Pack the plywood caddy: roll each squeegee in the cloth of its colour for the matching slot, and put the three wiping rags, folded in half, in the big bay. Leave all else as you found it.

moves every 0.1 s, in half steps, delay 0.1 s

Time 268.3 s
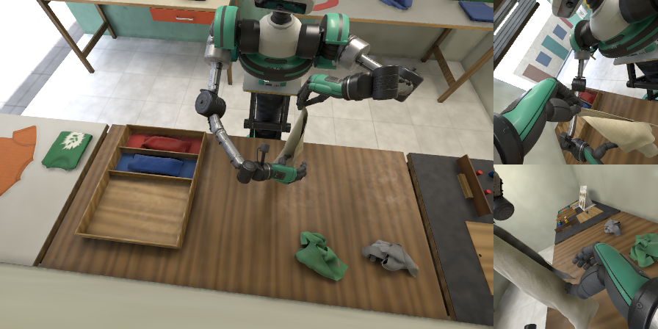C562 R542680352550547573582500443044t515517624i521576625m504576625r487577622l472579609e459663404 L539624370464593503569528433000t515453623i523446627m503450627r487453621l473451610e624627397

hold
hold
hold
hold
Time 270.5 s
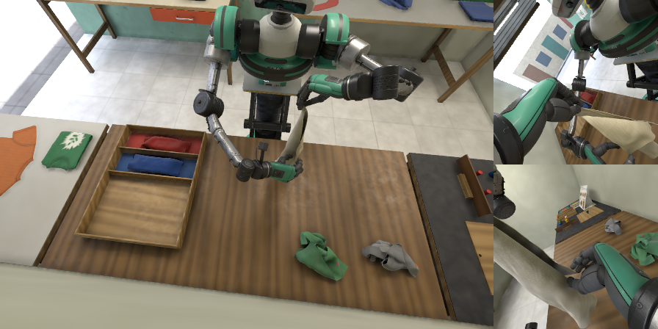C562 R541680354550547573582500443013t515531625i521560625m504559625r487558622l472563610e457664405 L539624370464593503569528433000t515453623i523446627m503450627r487453621l473451610e624627397

R497500506t500505500i500495500m500495500r500494500l500494500
Rt500505500i500495500m500495500r500494500l500494500
R499498504t499505500i500494500m500495500r500494500l500494500
Rt499505500i500494500m500495500r500495499l500494500
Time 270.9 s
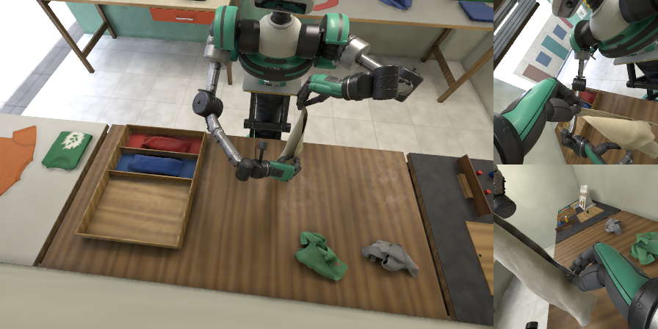C562 R540680354550547573582500443001t515537625i521554626m504553626r487550622l472555610e456665406 L539624370464593503569528433000t515453623i523446627m503450627r487453621l473451610e624627397

Rt500505500i500494499m500495500l500494500
R499500501t500506500i500494499m500495500
Rt500508499
Rt500507499i500496499m500498499
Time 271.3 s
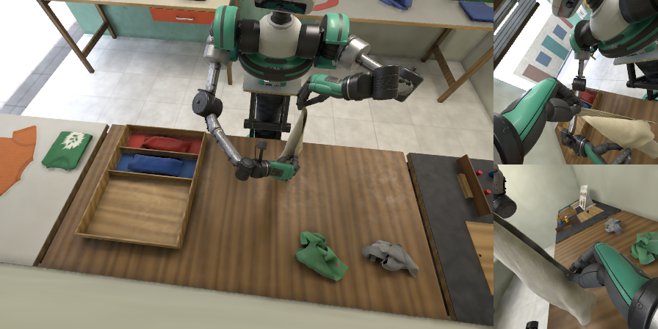C562 R540680355550547573582500443000t514538626i521551626m504549626r487547621l472550610e455665406 L539624370464593503569528433000t515453623i523446627m503450627r487453621l473451610e624627397

Rt502517493i499490496m500495497
Rt503529487i498484493m501492495
Rt505536481i497479490m501490494
hold
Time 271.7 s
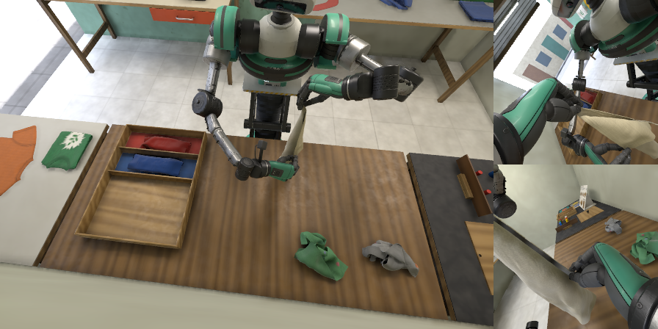C562 R540680355550547573582500443000t514542625i521551626m503547625r487547621l472549610e455665406 L539624370464593503569528433000t515453623i523446627m503450627r487453621l473451610e624627397

hold
Rt505531484
hold
hold
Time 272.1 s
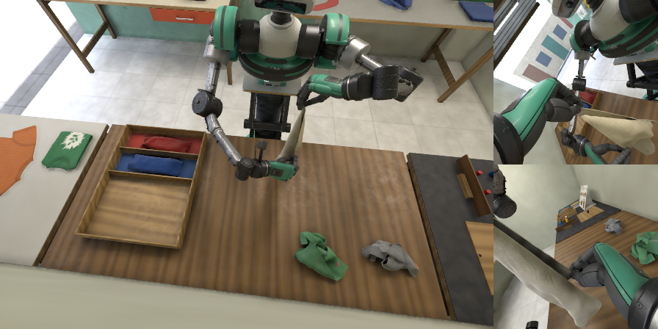C562 R540680355550547573582500443000t514546623i522551626m502547625r487547621l472549610e455665406 L539624370464593503569528433000t515453623i523446627m503450627r487453621l473451610e624627397

hold
hold
hold
hold
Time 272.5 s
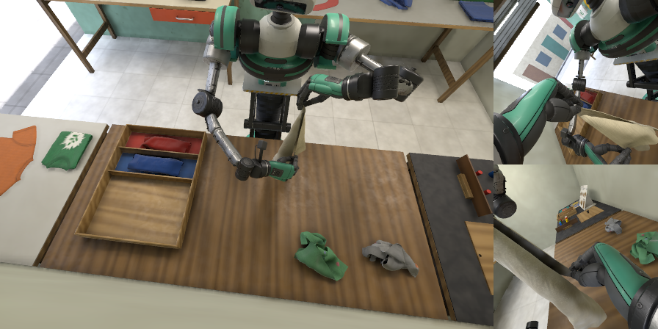C562 R540680355550547573582500443000t514546623i522551626m502547625r487547621l472549610e455665406 L539624370464593503569528433000t515453623i523446627m503450627r487453621l473451610e624627397

hold
hold
hold
hold
